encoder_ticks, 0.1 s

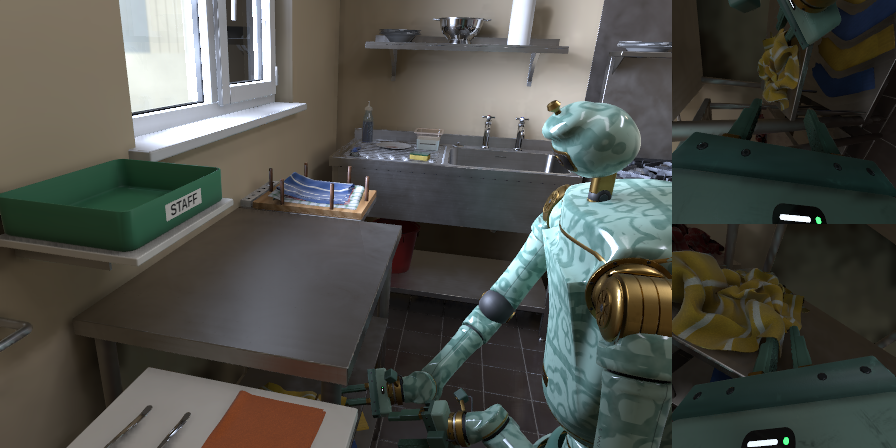R joints 37 10 -65 56 -71 -46 96, 606 -56 582, 96 20 -19, 27 -73 63, 18. L joints 15 25 -63 104 -40 -64 12, 449 72 630, 92 -14 -38, -37 5 -93, 60. Torso joints 196. Base. Camera 404 932 1413, 21 -92 -34, -97 -24 3
2467,2156,1304,2689,1239,1526,3143,18,2220,2331,1334,3229,1590,1325,2183,60,196,0,0,2048

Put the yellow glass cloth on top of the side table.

2473,2144,1301,2667,1230,1524,3158,7,2220,2331,1334,3229,1590,1325,2183,60,196,0,0,2048
